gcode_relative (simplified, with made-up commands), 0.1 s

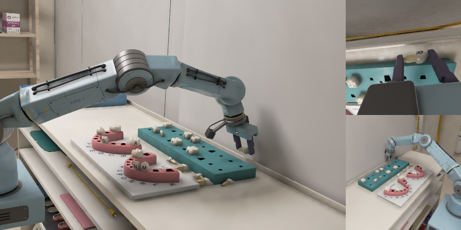R 788 -156 61, 35 3 -94, 9 -100 -1, 47. Base. Camera -87 -1200 471, 50 84 -23, 87 -50 6

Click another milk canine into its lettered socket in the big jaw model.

G91 G1 X-8.3 Y0.0 Z2.1 A0.0 B1.1 C-3.5 S37.8
